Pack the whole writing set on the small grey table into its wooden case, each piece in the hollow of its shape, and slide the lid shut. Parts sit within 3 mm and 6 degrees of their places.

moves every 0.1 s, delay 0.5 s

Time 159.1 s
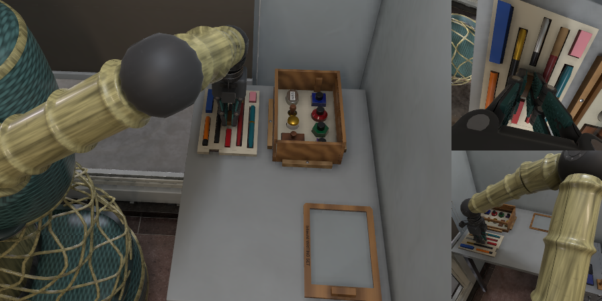C552 R500763484500600499600500493011e477636388

R509473500500516500500e487486501
R512486499500521500500e491489506
R513495499500524500500e494491510
R513498499500525500500e494492512
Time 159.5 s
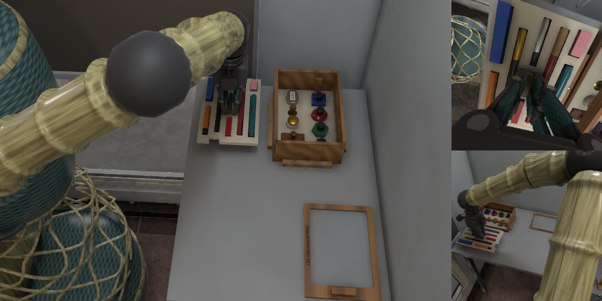C552 R500750484500600499600500492011e473631384

R513499499500525500500e494492512
R513499499500524500500e494492512
R513499499499524499500e494493513
R513499499499524499500e494493513
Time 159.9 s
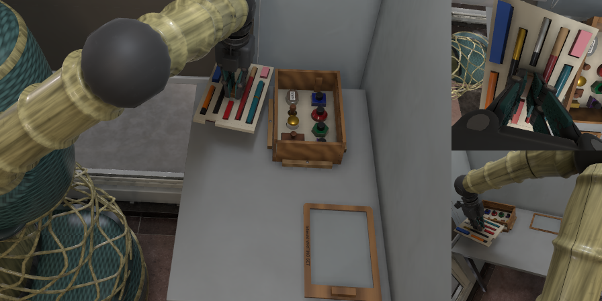C552 R504737484500600499595500469011e467624383

R513498499500525500500
R513498499500525500500
R512499499500524499500
R513499499500524499500
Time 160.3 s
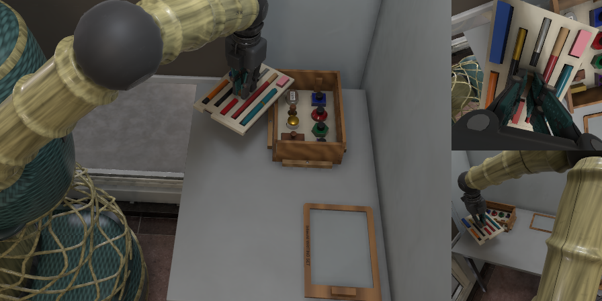C552 R510737483499600500577500436011e465621388

R513498499500524500500e497496512
R513499499500524500500
R513500498500525500500
R512499499500525499500
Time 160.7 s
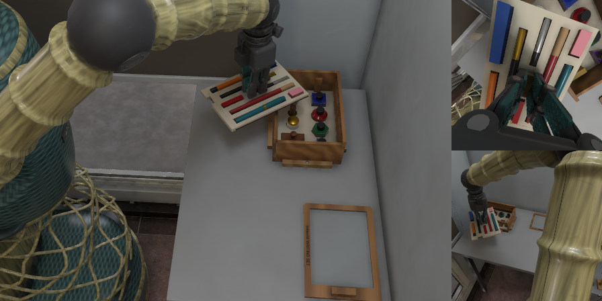C552 R516737483499600499547500412011e462618394

R513498499500524499500
R513498498500524500500e497499514
R513499499500524500500e498500514
R513500499500524500500e498499516
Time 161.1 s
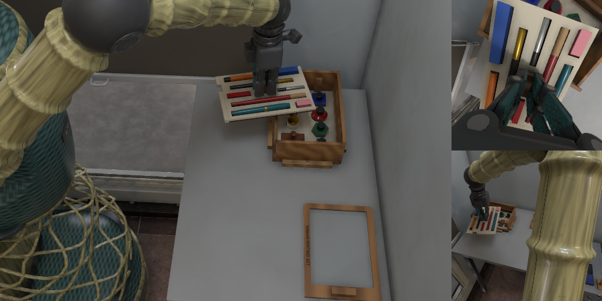C552 R523737483499600499507499400011e459615402

R513499499500525499500e497498517
R513499499500525499500
R513499498500524500500
R513498498500524500500
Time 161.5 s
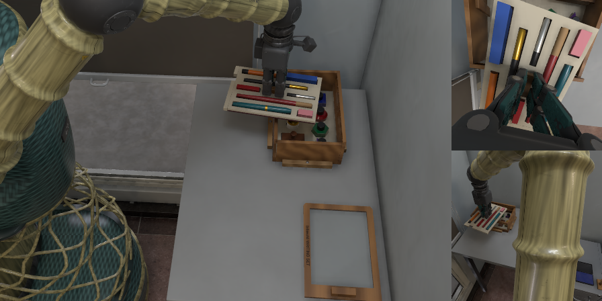C552 R528736482500600499474499404011e458614408

R512498499499524499500
R513498499499524499500
R513499499500524500500e500504515
R513499498500525500500e501504513
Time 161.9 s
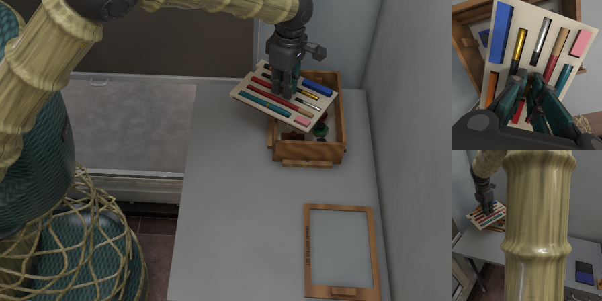C552 R533737482500600500439500420011e457614415

R513500498500525500500
R512498499500524499500
R511499499500522499500
R511500499500520500500
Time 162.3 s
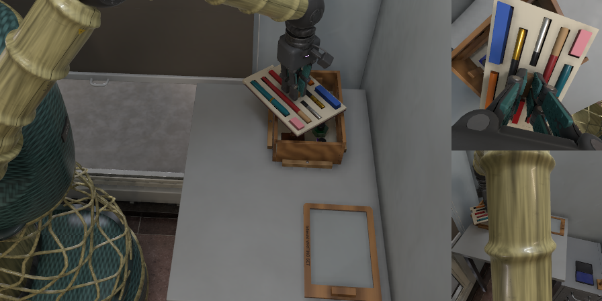C552 R539736481500600499414499448011e455614423

R507505499500514500500e505507506
R504509500500508500500e507506498
R501507500e505503497
Re502501499
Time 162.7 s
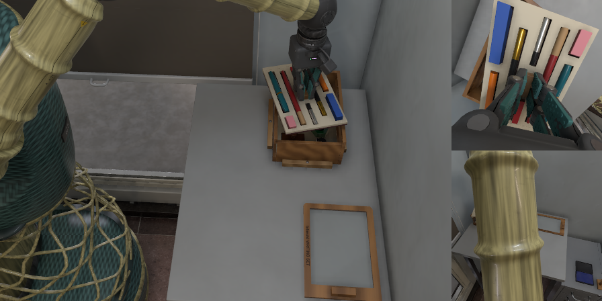C552 R545736481500600499401500484011e455616430

hold
hold
R500502499
R499505500501500500500
